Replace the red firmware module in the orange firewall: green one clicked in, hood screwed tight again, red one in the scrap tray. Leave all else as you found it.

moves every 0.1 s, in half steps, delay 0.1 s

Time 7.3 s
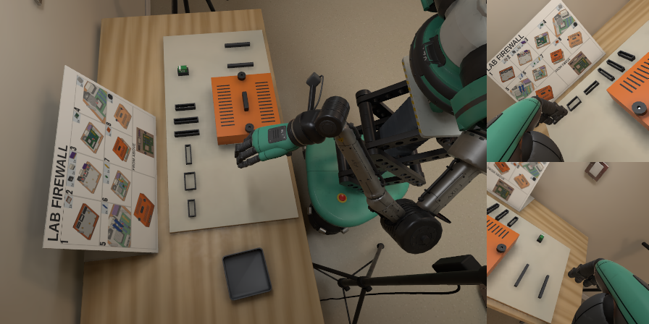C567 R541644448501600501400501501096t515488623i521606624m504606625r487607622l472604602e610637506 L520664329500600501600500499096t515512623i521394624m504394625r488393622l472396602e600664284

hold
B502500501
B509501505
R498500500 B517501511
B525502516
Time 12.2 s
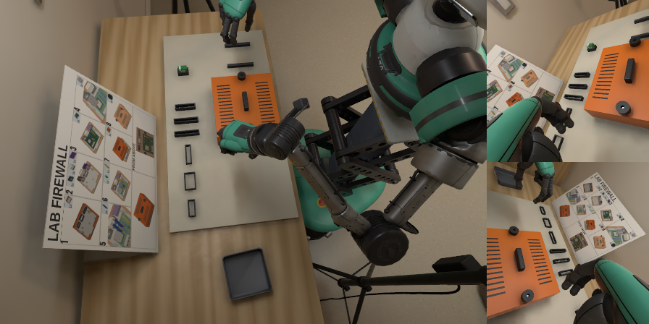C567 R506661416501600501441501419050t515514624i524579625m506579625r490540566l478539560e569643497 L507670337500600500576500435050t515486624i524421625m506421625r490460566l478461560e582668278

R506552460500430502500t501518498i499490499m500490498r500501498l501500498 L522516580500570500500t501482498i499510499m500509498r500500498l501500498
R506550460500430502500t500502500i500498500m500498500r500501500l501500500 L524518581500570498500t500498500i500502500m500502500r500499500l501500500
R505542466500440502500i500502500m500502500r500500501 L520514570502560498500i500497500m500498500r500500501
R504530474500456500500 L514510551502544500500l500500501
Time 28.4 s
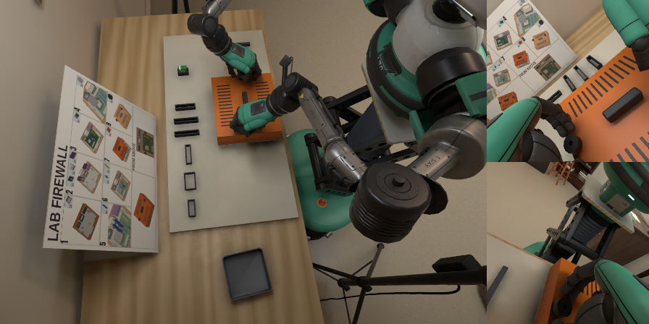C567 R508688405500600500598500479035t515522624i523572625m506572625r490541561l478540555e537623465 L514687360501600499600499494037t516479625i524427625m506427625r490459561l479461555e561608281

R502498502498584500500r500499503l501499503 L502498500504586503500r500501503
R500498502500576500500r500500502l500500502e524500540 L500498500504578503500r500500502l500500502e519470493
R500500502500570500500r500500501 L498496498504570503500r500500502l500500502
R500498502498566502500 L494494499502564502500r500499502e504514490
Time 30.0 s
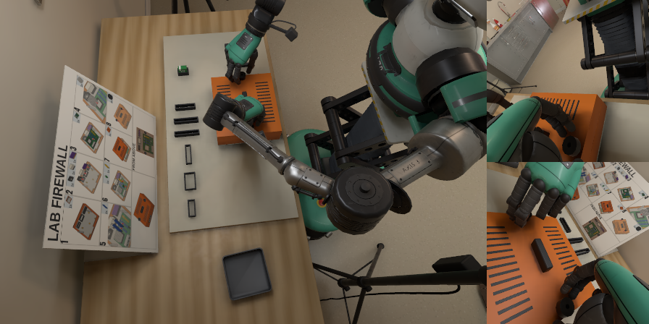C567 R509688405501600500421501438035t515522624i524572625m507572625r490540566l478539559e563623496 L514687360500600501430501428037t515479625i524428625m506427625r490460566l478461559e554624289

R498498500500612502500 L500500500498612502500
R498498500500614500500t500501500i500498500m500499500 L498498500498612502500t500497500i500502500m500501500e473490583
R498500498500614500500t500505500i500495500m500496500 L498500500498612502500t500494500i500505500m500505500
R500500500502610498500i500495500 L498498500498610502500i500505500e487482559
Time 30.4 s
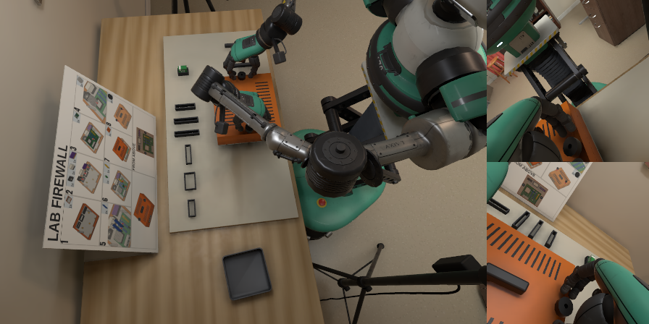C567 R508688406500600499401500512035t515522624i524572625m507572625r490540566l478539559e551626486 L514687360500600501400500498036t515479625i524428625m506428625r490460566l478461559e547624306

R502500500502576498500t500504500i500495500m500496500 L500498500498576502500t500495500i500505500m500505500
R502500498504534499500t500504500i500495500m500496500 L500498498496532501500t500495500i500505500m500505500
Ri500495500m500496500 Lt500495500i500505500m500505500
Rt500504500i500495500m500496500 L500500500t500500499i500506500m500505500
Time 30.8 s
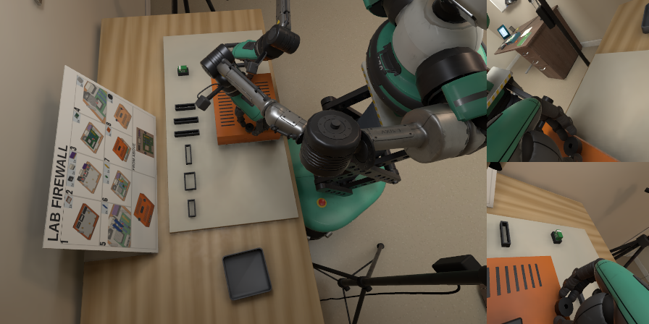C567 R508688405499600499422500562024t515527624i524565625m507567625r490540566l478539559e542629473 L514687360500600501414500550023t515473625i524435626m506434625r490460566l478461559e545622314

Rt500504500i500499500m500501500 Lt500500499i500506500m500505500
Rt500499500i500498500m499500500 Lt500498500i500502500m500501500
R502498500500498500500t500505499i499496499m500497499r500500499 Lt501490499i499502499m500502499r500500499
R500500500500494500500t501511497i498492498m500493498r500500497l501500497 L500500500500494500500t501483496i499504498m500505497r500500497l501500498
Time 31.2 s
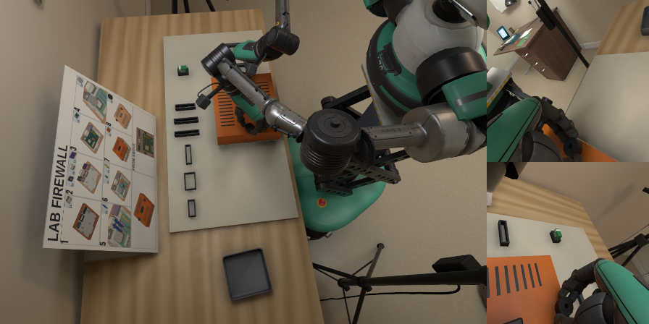C567 R508688405500600500422500562020t515530624i524564626m506567625r490540566l478539559e541629472 L514687360500600500414500550020t515473625i524440626m506437626r490460566l478461559e545622314

R500500500500460500500t501514496i498491497m500492497 L500500500500460500500t502479493i498507497m500508496
R502500500500418500500r500500497 L500500498500416502500t502481494r500500497l501499497e506512464
R502498500500394500500t501516495i499491497m500492498r500500497l501501497 L502500498500392502500i498508497r500500497
R502498500500386500500 L502500498502388500500t502483495l500500498e519508428
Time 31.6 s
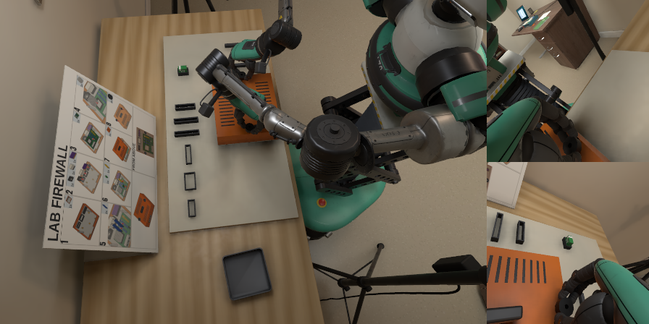C567 R508688405500600500407500537017t516531624i523561625m506564625r490540563l479539557e546628479 L514687360500600499403500523017t515470624i524439625m506437625r490460563l479460557e545623311

R502498500500386500500r500500497 L500500498502386500500r500500497l500500498
R502500500500386502500r500500497l500500498e566482555 L500500498502386500500e536498409
R502500500500396502500 L500500498502396500500t503483495r500500497l500499498
R500500502498410500500m499492497r500501497l500500498 L500500498502410500500
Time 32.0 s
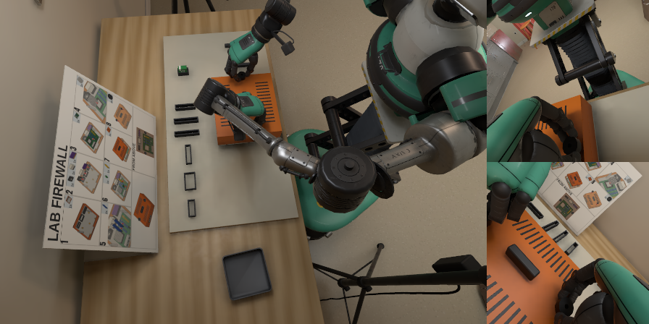C567 R508688405501600501410501456017t516531624i524561625m507564625r490540560l479540554e560625494 L514687360500600499417500444017t514470624i523439625m506437625r491460560l479460554e551624294

R500500502498418500500 L498500498502416500500r499499498l500499498e543490434
R500500502498420500500 L498500498500418500500
R498500500500420500500r499501499l500501499 L498500498500418500500
R498500500500420500500e471500479 L500500498502418502500r500499499l500499499e542472454
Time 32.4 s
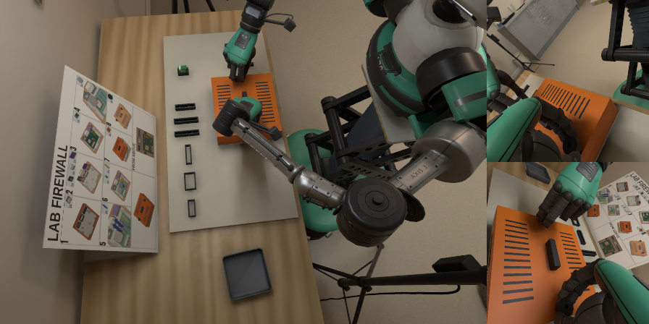C567 R508688406500600501454500411017t516531624i524561625m506564625r490541557l479540552e563624496 L514686360500600499466500406017t515469624i524439625m506436625r490459557l478459552e560622280

R498500500500420498500 L500500498502420502500
R498500500500420498500t500516495r500502499l500501500 L498498498500420502500e529438480
R500500498500422498500 L498498498500422500500r500498499
R500500498500430500500 L500498498502430500500
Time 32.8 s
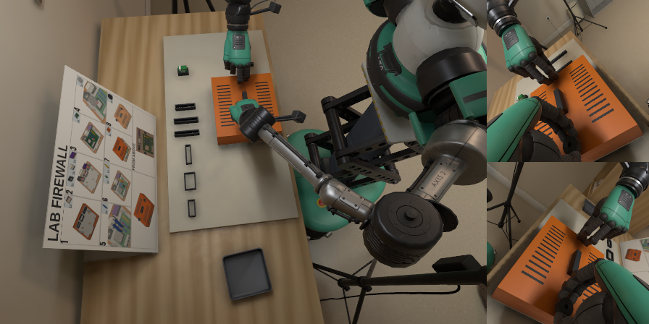C567 R508688406500600500510500401017t517531624i524561625m506563625r490542556l478541551e556624491 L514687360500600499524499403017t515469624i524438625m506436625r490458556l478458551e567614273

R500500498500436500500e460504459 L502498498502438500500e509460505
R500500498502438498500 L502498498500440500500e505498495
R500500498502432498500t498516495m500493497 L502500498498434500500
R500500498502424498500 L502500498498426500500
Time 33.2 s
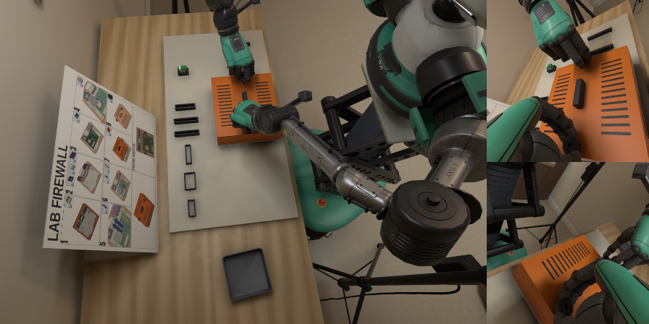C567 R508688406499600499556500417017t517531624i524561625m506563625r490543556l478542551e548625482 L514687360501600500566500425017t515469624i524438625m506436625r490457556l478458551e569606273

R500500498502420500500e457500437 L502498498498418500500
R500500498502408500500 L500500498498406500500
R501500496504394501500 L500500498498394502500e446506560
R501500496504388501500e466492422 L500498498498388502500
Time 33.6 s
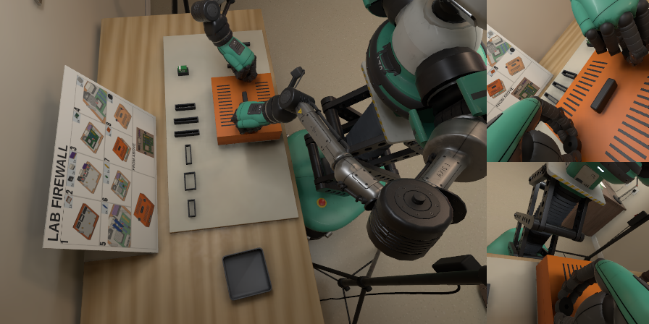C567 R508688406499600499593500462017t516531624i524561625m506563625r490543556l478542551e540626470 L514687360501600500597499476017t516469624i524438625m506436625r490457556l478458551e564609277

R503500496504386501500 L500498498498386500500
R503500496504386501500e481470440 L500498498498386500500
R503500496504390501500t499513496i499494498m500494498e485458451 L500500498498392500500t500487496i499508497m499507497
R503500496504428499500t499505499i500498500m500498500 L502498498498432500500t500495499i500503499m500503499
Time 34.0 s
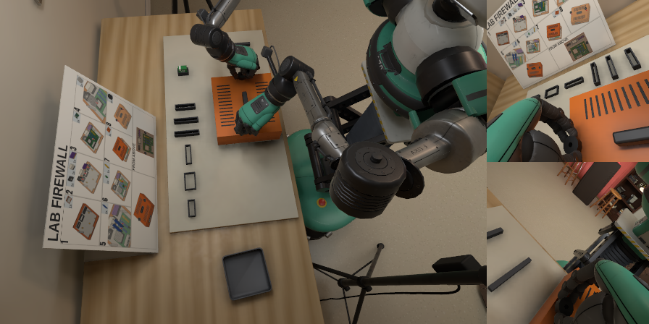C567 R508688406499600499591501542017t516530624i524561625m506563625r490543556l478542551e534623456 L513687360500600501583499555017t516470624i524438625m506437625r490457556l478458551e552611294

Rt500499500i500501500m500501500e498486486 Lt501500500i500499500m500499500
R502500498502500500500i500501500m500501500 L503498496498500500500t500501500i500498500m501498500
R502500498502510502500t499498500i500502500m500502500 L502500498500510500500t500501500i499498500m500498500
R502500500500544500500t499498500i500502500m500502500 L500500498500544500500t500502500i499498500m500497500
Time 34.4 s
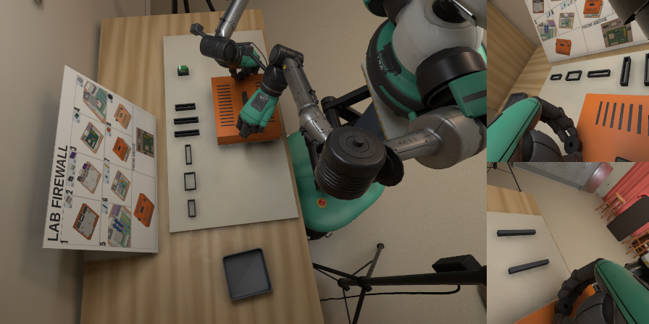C567 R508688405500600500574500568020t517529624i525563626m506565625r490543556l478542551e533619452 L514686360500600500564500577020t517472625i524437625m506436625r490457556l478458551e549613300

R502500500500586500500t499495500i499506500m500505500r500499501l500500501e506512527 L500500498500586500500t499505499i499494500m500495500r500501501l500500501e532478438
R500500500500608500500t499493500i499509500m500507500r500498504l501498503 L502500500502608500500t499508499i500492500m500493500r500502504l501502503
R500498500500612500500t499495500i499507500m500505500r500499503l500499503e519508558 L504498501502614500500t498507499m500495500l501503504e559486410
R500498502498612500500r500499506l501498505 L504496501502614500500t499503500r500501507l500501504
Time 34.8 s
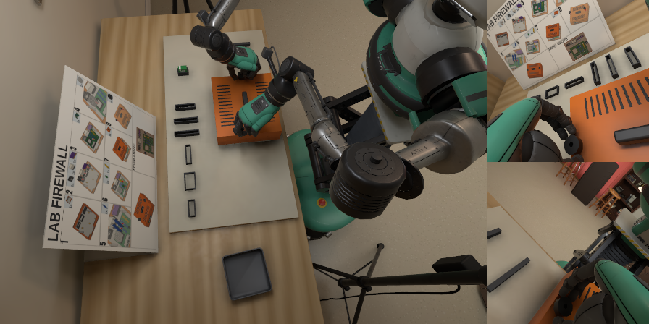C567 R508688405500600500598500522030t516524624i524569626m506570625r490542557l478541552e534621457 L513687360500600500593500536031t516476624i523431625m506430625r490458557l478458552e555610289

R500498502498612500500r500499505e536502579 L502496500502614500500r500501505l500501502e562494427
R502498502498600500500r500500504l500500503 L502498500502602500500t500499500r500501504l500500502
R502498502498586500500r500500502l500500502 L500496500504588503500t500499500r500500502
R500500500498578500500r500500502l500500502e541496561 L500498500504580501500r500500502l500500502e518472489
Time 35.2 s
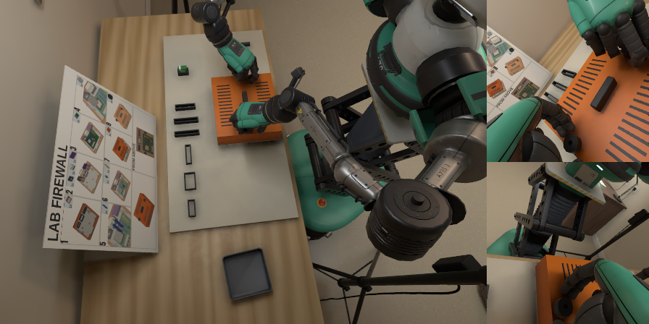C567 R508688405500600501584501446036t515521624i523573626m506572625r490541563l479539557e541622472 L514687359501600499591498459037t515480624i524427625m506428625r490460564l478460556e566608275

R500500500498572500500 L498498500504572501500
R502498500498566500500 L496496501502564502500l500500502e503510492
R502498500498562502500r500499501 L496498499502562502500
R500498500500566502500 L498500498502566500500l501500501
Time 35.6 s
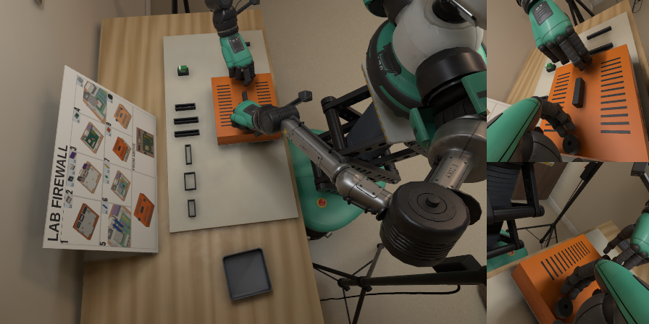C567 R508688405501600500545500411036t515521624i523573626m506572625r490541565l478539559e549621484 L514687360500600499558499418036t515479624i524427625m506428625r490460566l478460558e569606273

R500498500500574500500 L500500498502574500500
R502500502500580500500e541484535 L500500500502582500500
R502498502500580502500 L500500502500582500500
R502498500498576502500 L500500502500578500500
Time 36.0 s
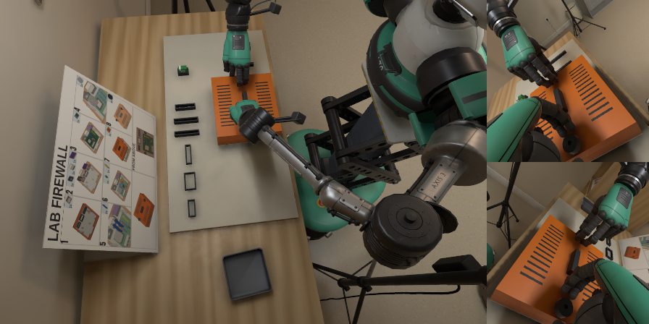C567 R508688406500600501493501400036t515521624i523573626m506572625r490540566l478539559e558619492 L514687359500600500508500400036t515479624i524427625m506428625r490460566l479460559e566618274

R502498498498574500500 L500498500500576500500e460518546
R502500498498574500500e515504510 L500500500500576500500
R500498498500576500500e507528507 L500500500500576500500
R500500498500580500500e496538501 L500502500498578500500
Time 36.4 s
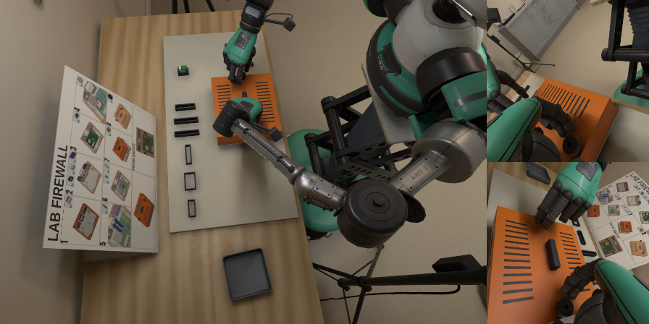C567 R508688405500600500442500419036t515521624i523573626m506572625r490540566l478539559e563617495 L514686360500600500453500412036t515479624i524427625m506428625r490460566l479460559e558623283

R498498500500590500500e479534489 L498498502498588502500
R498500500500604500500 L500502500498602500500
R496498499500612502500 L498498500500610500500e466496588
R498500500500614502500t500502500i500497500m500499500 L498500500498612500500t500499500i500502500m500501500
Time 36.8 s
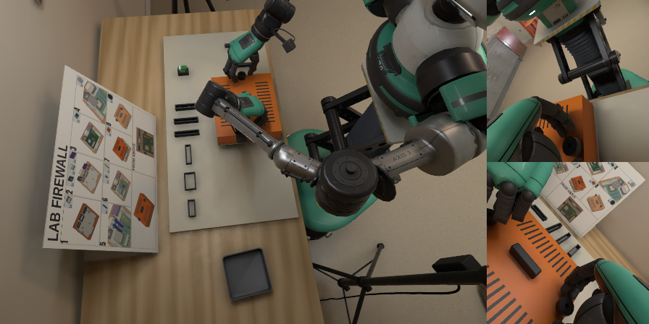C567 R508688405501600500404501471036t515521624i523573626m506572625r490540566l478539559e558624493 L514686360500600501409500459036t515479624i524427625m506428625r490460566l479460559e549625297

R500500500500614500500t500505500i500494500m500495500e420510413 L500500500498612502500t500496500i500505500m500504500e483486572
R500500500502610498500t500505500i500494500 L500500500498610502500
R500500500504576499500t500505500i500494500m500495500 L498498498498576502500t499496500i500505500m500504500
R502500498504534499500t500504500i500494500m500495500 L498498498498532502500t499497500i500505500m500504500
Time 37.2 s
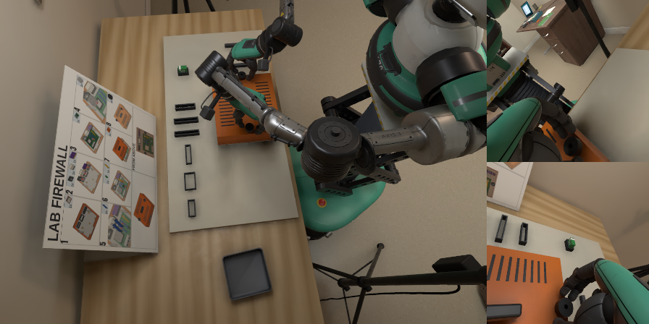C567 R508688406499600498413500550028t515525624i523567626m506568625r490540566l478539559e544627477 L514686360501600501407500538030t516476624i524431625m506431625r490460566l479460559e545623312

R502500500502508498500t500504500i500494500m500495500 Lt500497500i500505500m500504500
Rt500505500i500493500m500495500 Lt500497500i500505500m500505500
Rt500502499i500497499m500499499 Lt500501500i500505500m500505500
Rt500509497i499495497m500497498r500501498l501500499 Li500505500m500505500
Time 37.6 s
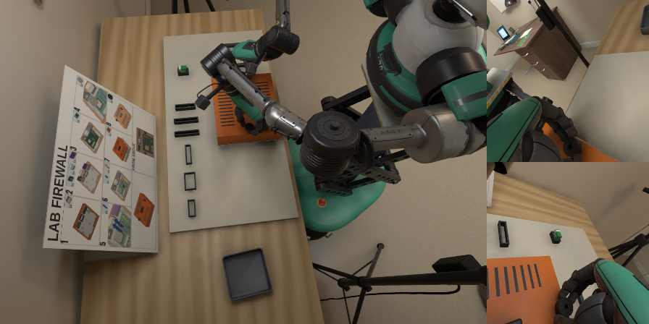C567 R508688406499600500422500562020t515528625i524562626m506564626r490540566l478539559e541628473 L514686360500600500414500550022t515473624i524437625m506436625r490460566l479460559e545622313

Rt501515495i499492497m500494497r500500497l501500497 L500500500t500495499i499502499m500501499
R502498500500494500500t501517495i498490497m500492497r500500497 L500500500500494502500t501488498i499505498m500504498r500500498l500500498
R500498500500458500500r500500497l501500497 L500500500500460502500t502482496i498507497m500506497r500500497e502502486
R500498500500416500500i498490497m499492497r500500497e545478564 L500500500500418500500i499508497m500508497l500500497
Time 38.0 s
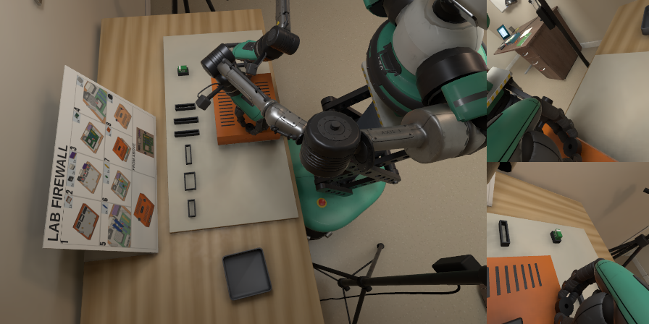C567 R508688405500600500421500561018t516530624i524562626m507564625r490540563l479539557e541628473 L514686360500600500413500549019t515472624i524439625m506437625r490460565l479460559e545622313

R502498500500394500500r500500497l500500498 L502500500500394500500t502484496i498510497m499509497r500500497
R502498500500388500500r500500497l500500498 L500500500500386500500r500500497l501499498e519510430
R502498500500388500500 L500500500502388500500r500500497l501499498
R502498502500390502500r500501497l500501498e566488555 L500500500502390500500t502484495r500500497l500499498e536500412
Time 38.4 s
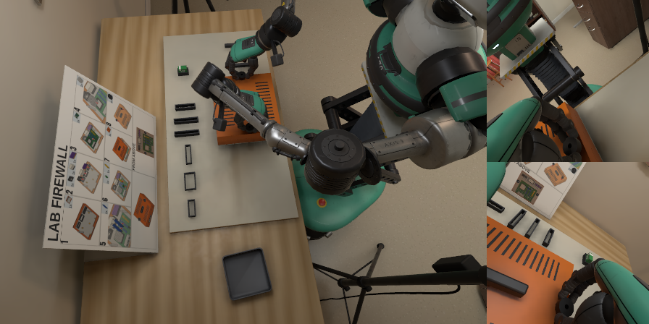C567 R508688405501600500400501496017t515530624i524561626m506563625r490540560l479540554e553625488 L514686360500600499402500482017t514471624i524440625m506438625r490460562l479460556e547624303

R502500502500400502500 L500502498502398500500
R502500502500412500500 L498500498502410500500r500499497l500500498e542494426
R500500502498418500500r499501499l500501499 L498500498502416500500
R498500502498420500500 L498500498500418500500m500509496l500499498
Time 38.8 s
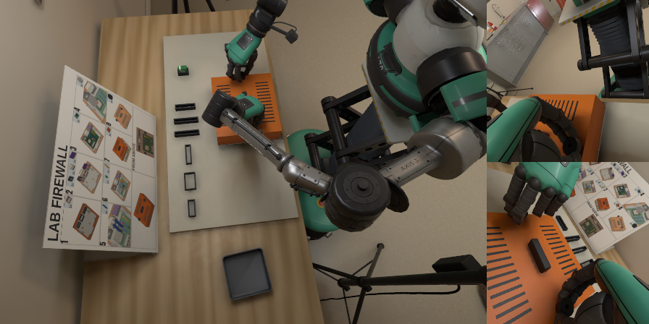C567 R508688405500600501428501430017t515530624i524562626m506563625r490541557l479540552e563623496 L514686360500600500439500421017t515470624i524439626m506438625r490460558l479459553e555624287

R498500502500420500500 L498500498500418500500r499499499e543480446
R498500502500420500500r500501499l500501499 L498500498502420502500
R498500500498418498500e467526477 L498500498502420502500e538462463
R498498500498418498500 L498500498500418502500r500498499l500500499e532442475
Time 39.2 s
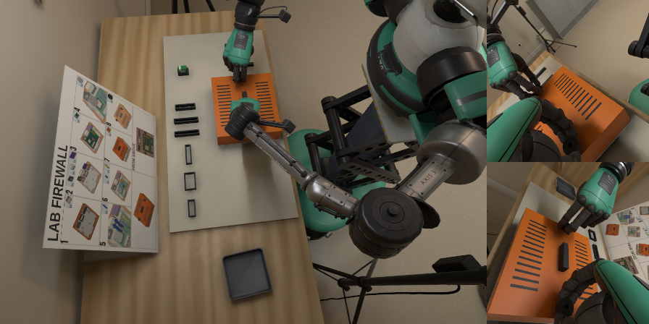C567 R508688406499600501479501402017t516530624i524562626m506563625r490542557l478542551e560623494 L514686360500600500493500400017t515470624i524439626m506437625r490459557l478458552e564620276

R498500500500422498500 L498500498500422500500
R498500498500428500500 L499498496502430500500
R498500498500434500500 L501498496500434500500e510452504
R498500498500436498500 L502500498498436500500
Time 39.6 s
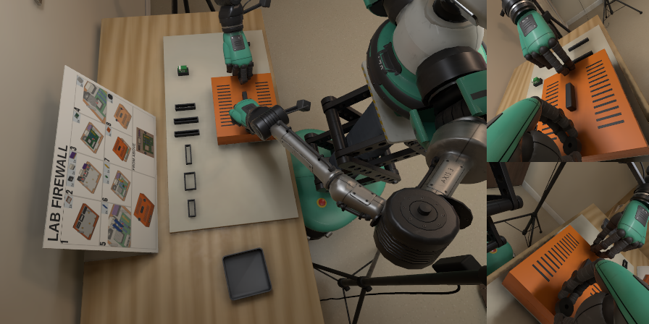C567 R508688406499600500535500406017t516530624i524561626m506563625r490542556l478542551e552627487 L514686360501600500547500412017t515470624i524439626m506438625r490457556l478458551e569609273

R500500498502432498500 L502500498498434500500t500486495
R500500498502426500500 L503500496500428500500
R500500498502422500500e459496439 L501500496500422502500
R501500496502412500500e458486431 L501500496498410502500
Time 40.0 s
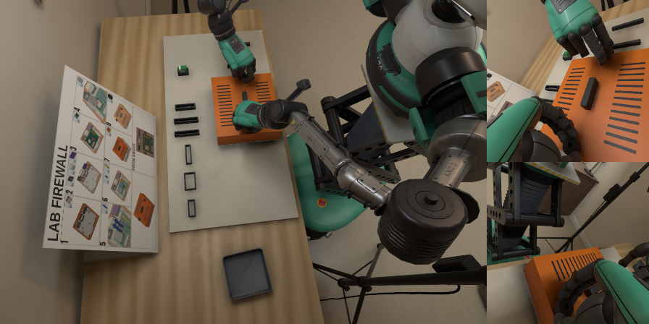C567 R508688406500600500576500434017t516530624i524561626m506563625r490542556l478542551e544629477 L514686360501600500584499445017t514470624i524439626m506437625r490457556l478458551e568606274

R501500496502396500500 L501500496498396500500
R501500496502388500500e463488423 L501500496498388500500e442506576
R501500496502386500500e471480429 L501498496496386499500
R503500496504386501500t499516495m500494498r500501500e478462436 L503498496496386499500
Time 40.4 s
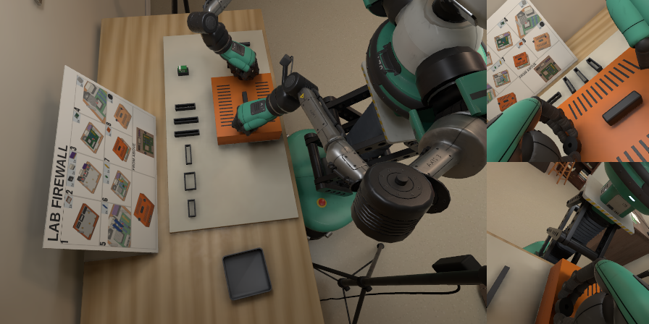C567 R508688406499600499600501500017t516530624i524561626m506563625r490542556l478542551e536627463 L513686360500600501599500514017t515470624i524439626m506438625r490457556l478458551e559608284

R503500496504390501500t499514496i499492497m500495498e487458453 L503498496498390500500t500487497i499509497m500507498
R503500496502426500500t499506498i500497499m500498499 L505498497498426500500t500494499i500504499m500503499
R503500496502470498500t500499500i500501500m499500500r500499500 Lt500500499i500499500m500499500
R502500498502496498500m500501500 L504500499498498500500t500501500i499498500m500498500
